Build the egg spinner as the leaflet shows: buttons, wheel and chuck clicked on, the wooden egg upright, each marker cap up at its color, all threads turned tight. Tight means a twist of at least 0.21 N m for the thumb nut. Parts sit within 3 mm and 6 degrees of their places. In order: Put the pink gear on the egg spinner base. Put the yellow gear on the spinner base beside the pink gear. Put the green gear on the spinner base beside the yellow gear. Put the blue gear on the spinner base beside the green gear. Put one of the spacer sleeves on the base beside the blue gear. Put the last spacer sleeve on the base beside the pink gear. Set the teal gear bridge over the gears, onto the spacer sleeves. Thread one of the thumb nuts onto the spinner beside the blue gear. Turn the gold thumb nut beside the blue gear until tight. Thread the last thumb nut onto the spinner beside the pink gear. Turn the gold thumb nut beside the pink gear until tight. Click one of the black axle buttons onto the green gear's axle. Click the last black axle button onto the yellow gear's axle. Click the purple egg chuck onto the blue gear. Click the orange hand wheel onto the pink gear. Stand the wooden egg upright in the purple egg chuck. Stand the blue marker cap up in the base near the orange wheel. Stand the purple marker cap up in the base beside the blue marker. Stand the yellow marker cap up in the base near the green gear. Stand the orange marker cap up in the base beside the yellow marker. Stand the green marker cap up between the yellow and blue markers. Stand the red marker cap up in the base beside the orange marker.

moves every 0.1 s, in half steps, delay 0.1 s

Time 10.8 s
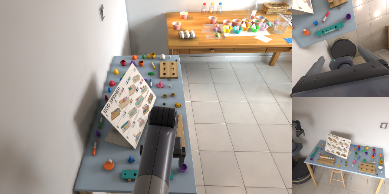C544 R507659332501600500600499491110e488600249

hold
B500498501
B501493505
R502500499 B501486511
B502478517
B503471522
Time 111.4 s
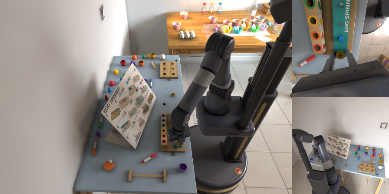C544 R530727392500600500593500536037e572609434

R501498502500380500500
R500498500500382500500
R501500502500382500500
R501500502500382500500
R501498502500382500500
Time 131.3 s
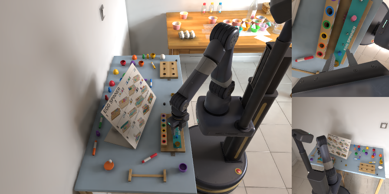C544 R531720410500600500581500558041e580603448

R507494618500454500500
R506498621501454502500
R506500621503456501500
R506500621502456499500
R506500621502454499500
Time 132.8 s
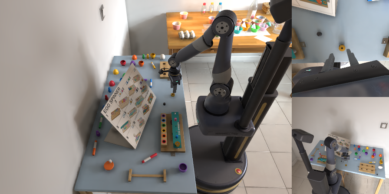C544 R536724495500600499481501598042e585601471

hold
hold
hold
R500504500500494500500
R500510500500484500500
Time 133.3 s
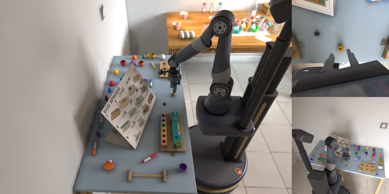C544 R536725497500600500479500598042e584602471

R500518500500472500500
R500524500500460500500
R500530500500452500500
R500532500500452500500
R501532502501462502500
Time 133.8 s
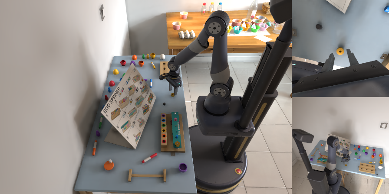C544 R536732496500600500448500585042e579603474

R503530501501474502500
R502522499500486500500
R500514500500494500460
R500508500500500500460
R502502499500500500460
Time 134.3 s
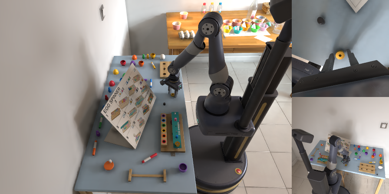C544 R536738497500600500433500575038e572605477

R500500500500500500467
hold
hold
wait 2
R501492497500498500500
R502482495500494500500
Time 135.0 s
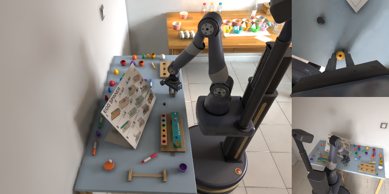C544 R536738496500600500434500575027e572606478

R500472487500484500500
R500464476500472500500
R498456463500460500500
R498452454500452500500
R498456448500446500500
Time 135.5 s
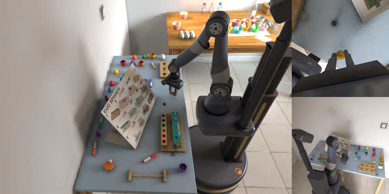C544 R536730491500600501420499559027e580602471

R498464444498442501500
R498474439497440499500
R497482437499442498500
R497490433500442500500
R496496431498442501500
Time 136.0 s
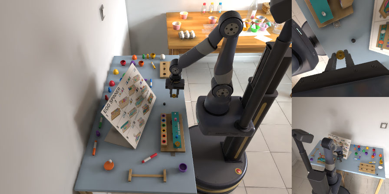C544 R535721475500600501400500509027e591600465

R497500428498440501500
R497502428498442501500
R497502433497444499500
R495504438497448499500
R496508449498458501500
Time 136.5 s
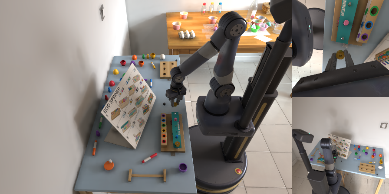C544 R534721456500600501411500455026e591600462

R498512463498470501500
R499512478500482500500
R499510489500492500500
hold
hold
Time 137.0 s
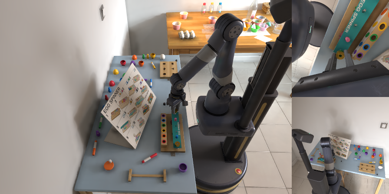C544 R533724446499600501425500434026e587601459

hold
R501500502
R501502502497500499500
R501504502
R500508500
R500508500
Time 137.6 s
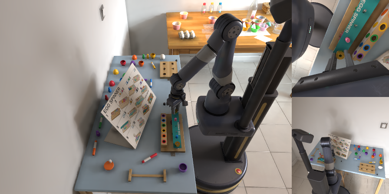C544 R533724446500600499425500434026e586601459

R501508502
R501508502
R500506500
hold
hold
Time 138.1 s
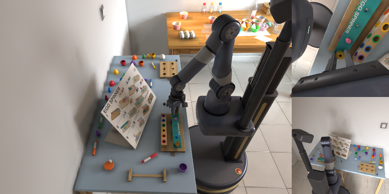C544 R533727446500600500425500434026e584601459

R501500502500546500500
R501500502500592500500
R501500502500606500500
R501502502502608499500
R501502502501610497500
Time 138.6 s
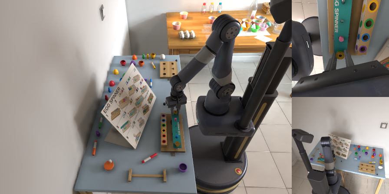C544 R533727446499600499402499482026e584601459

R501502502499610498500
R500500500500608500500
R500500500500608500500
R500500500500610500500
R501500502499610498500
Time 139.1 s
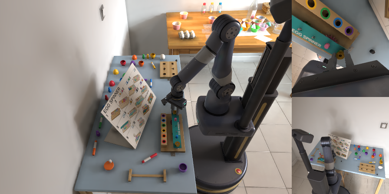C544 R533727446499600500435500576025e584601459

R501500502499610498500
R501500502499610498500
R501500502499610498500
R501500502499608498500
R501502502499608498500
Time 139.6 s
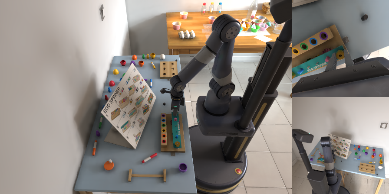C544 R533727446499600500532500595025e584601459

R501502502499610498500
R501502502499608498500
R501502502499610498500
R501502502500610500500
R501502502502610499500
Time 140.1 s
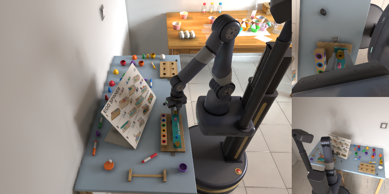C544 R533727446499600499598501521025e584601459

R501502502499608498500
R501502502499610498500
R501502502501610497500
R501502502501602497512
R501502502499564498500
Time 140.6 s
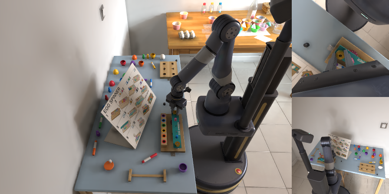C544 R533727446499600500567500426025e584601459

hold
hold
hold
hold
hold
R501498502502492499500
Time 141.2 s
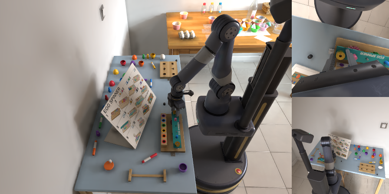C544 R533727446500600499544499410037e583601459

R501498502502450499500
R500500500500406500500
R500500500498386501500
R500500500498382501500
R501500502500382500500
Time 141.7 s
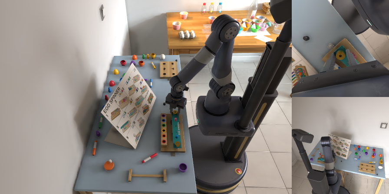C544 R533727446500600500592500461037e583601459

R501500502500382500500
R500498500498382501500
R500498500498382501500
R501500502500382500500
R501500502500382500500
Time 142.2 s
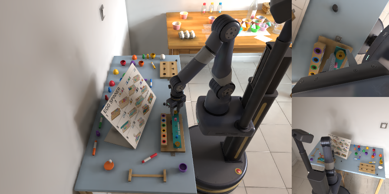C544 R533727446500600500576500566037e583601459

R500500500500382500500
R500500500500382500500
R501500502500382500500
R501498502500382500500
R501498502500382500500
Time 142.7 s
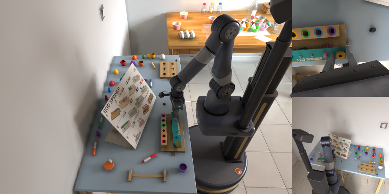C544 R533727446500600500474500597037e583601459

R500500500500382500500
R500500500500382500500
R501500502500380500500
R501500502500380500500
R501500502500382500500
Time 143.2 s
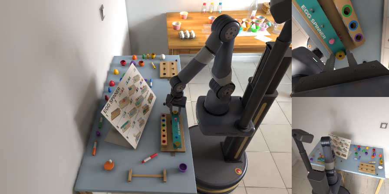C544 R533727446500600500402500518037e583601459

R500498500500382500500
R500498500498382501500
R500500500497382499500
R501500502500382500500
R501500502500382500500
